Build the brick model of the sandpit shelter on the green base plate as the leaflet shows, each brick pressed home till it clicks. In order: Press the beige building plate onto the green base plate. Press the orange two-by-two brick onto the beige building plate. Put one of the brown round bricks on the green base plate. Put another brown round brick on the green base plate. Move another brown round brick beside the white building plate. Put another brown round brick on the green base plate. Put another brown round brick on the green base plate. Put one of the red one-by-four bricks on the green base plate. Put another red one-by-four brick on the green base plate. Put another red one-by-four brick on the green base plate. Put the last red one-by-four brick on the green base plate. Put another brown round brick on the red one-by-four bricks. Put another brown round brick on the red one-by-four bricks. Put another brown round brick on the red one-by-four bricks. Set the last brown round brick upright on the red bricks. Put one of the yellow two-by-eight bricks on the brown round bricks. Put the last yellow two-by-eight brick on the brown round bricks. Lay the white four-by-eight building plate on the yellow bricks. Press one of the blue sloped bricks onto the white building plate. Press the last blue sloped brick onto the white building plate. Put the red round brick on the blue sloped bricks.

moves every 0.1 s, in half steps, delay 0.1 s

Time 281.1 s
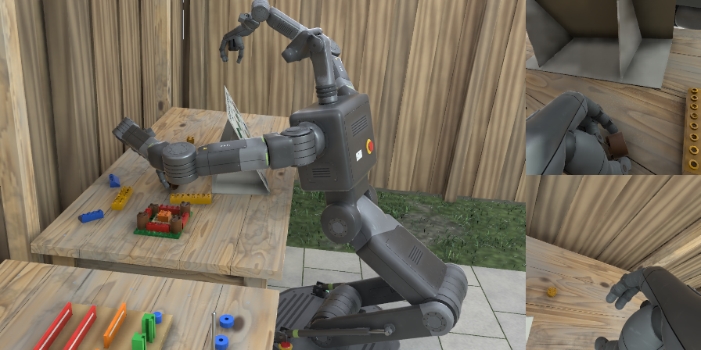C523 R476598762500600500412500547044t515517624i524576625m506576626r490540566l478540559e567586762 L437681642530591471430500429018t515477625i515431626m506456574r490460566l479461560e453639584

L502494499t500497499i500504499
L502478499t501493498i501508497m500500499r500500498l500499498
L502458499501500502500t501488497i502513496m500500497r500500497l501500497
L500446496506498506500t501487497r500500497l501500497e497472488
L497446495513496513500t501487497m500500497r500500497l501500497
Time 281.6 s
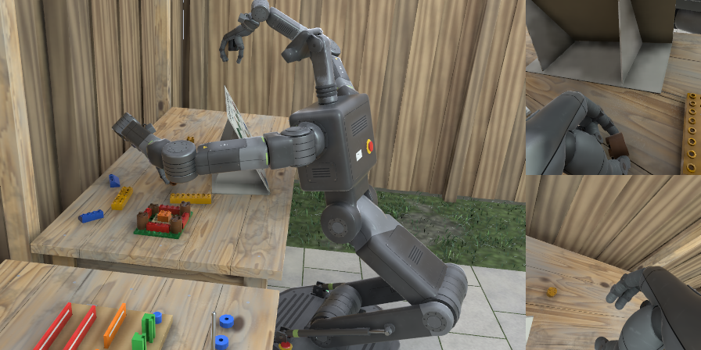C523 R476598762500600500412500547044t515517624i524576625m506576626r490540566l478540559e567586762 L437676642530591471430500429016t515476624i516434625m506456572r490460564l479461557e453638583

L494456494519494521500i501512497m500500497r500500497
L494470494522492526500m500500497r500500497l500500498
L493482492526490529500m500500497r500500497l500500498
L493486492526490529500
L491488493526490529500m500500497r500499498l500499498
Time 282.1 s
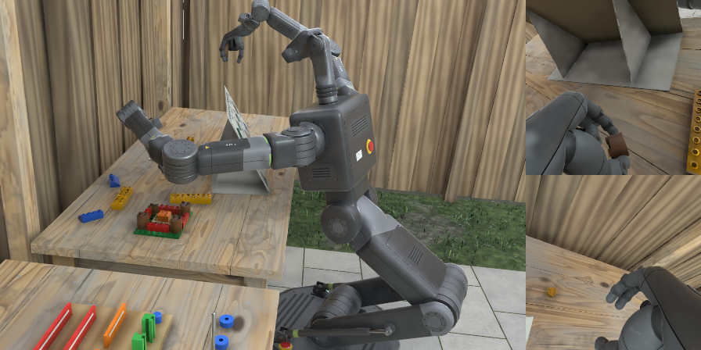C523 R476598762500600500412500547044t515517624i524576625m506576626r490540566l478540559e567587762 L435668642513599489434500425015t515475624i515434625m507456567r490460559l479461554e455634572

L491490493525490530500
L491494493526490531500m500500497r500499498l500499498
L493496492524490532500
L494498494523492531500
L492498495523492531500m500499499r499499499l500499499e529498448
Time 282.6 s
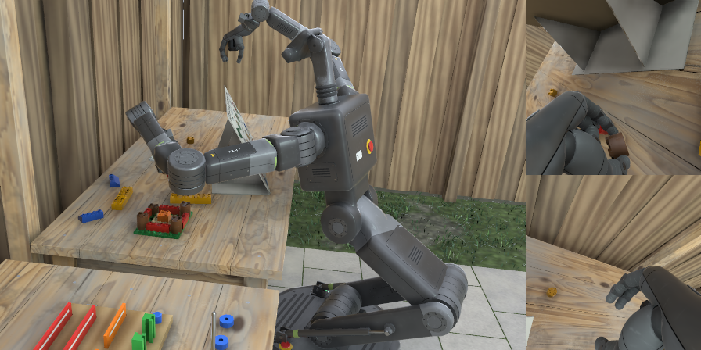C523 R476598762500600500412500547044t515517624i524576625m506576626r490540566l478540559e567587762 L432667641487599509441500420015t515475624i515434625m507456564r490459557l478459551e460635558

L492500495523490531500
L492500495522490533500
L494504494522490533500t500487497r500498500
L492506495520492534500
L492510495520492534500
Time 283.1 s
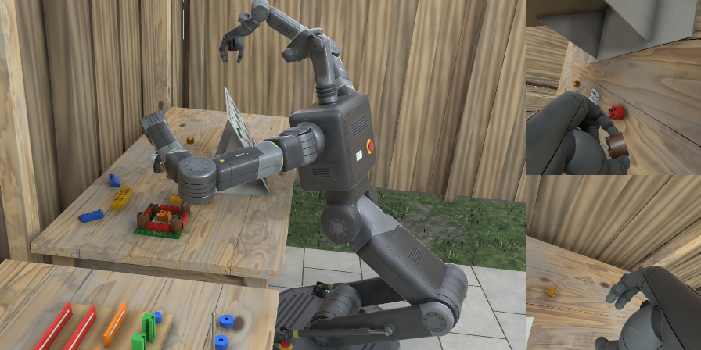C523 R476598762500600500412500547044t515517624i524576625m506576626r490540566l478540559e567587762 L428668641460588525447500415016t515475624i515434625m507455563r490457556l478458551e468635545

L493512497519492533500
L493518497519490533500
L492522495518490534500
L493528497517490532500
L495534499516492530500
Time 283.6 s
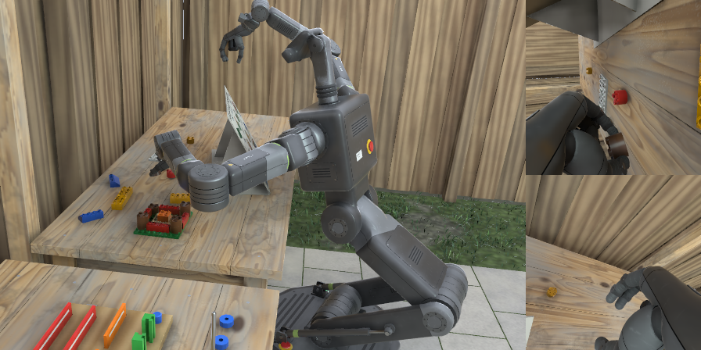C523 R476598762500600500412500547044t515517624i524576625m506576626r490540566l478540559e567587762 L425671640436569533454500411016t515475624i515434625m507455563r490457556l478458551e477635536

L497540499512496521500
L499540498508498514500
L499526498
hold
L501498502499500503500
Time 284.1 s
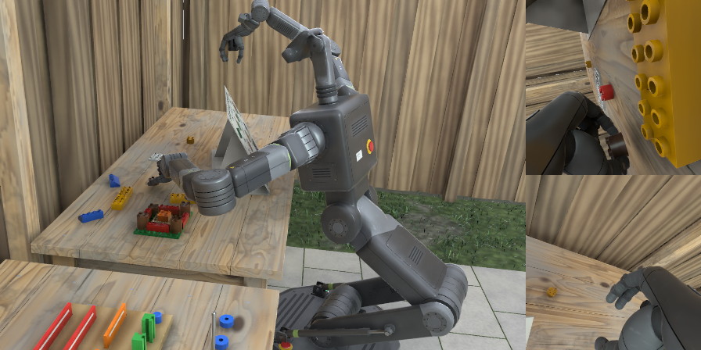C523 R476598762500600500412500547044t515517624i524576625m506576626r490540566l478540559e567587762 L424679640426558536457501410016t515475624i515434625m507455563r490457556l478458551e480637533

hold
hold
hold
L502504499
L502510499
L502514499
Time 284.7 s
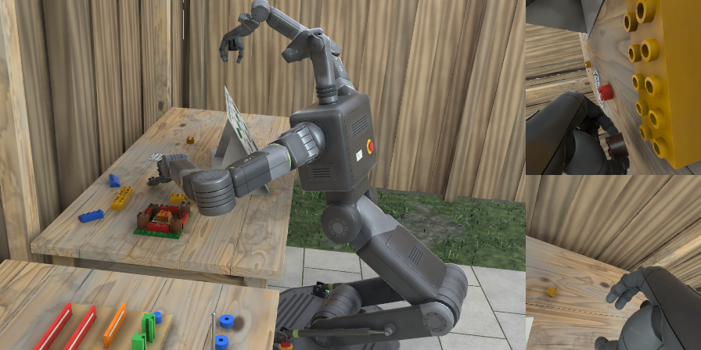C523 R476598762500600500412500547044t515517624i524576625m506576626r490540566l478540559e567587762 L424680640426557536457500410016t515475624i515434625m507455563r490457556l478458551e480637533

L500510500
hold
L503500501
hold
hold
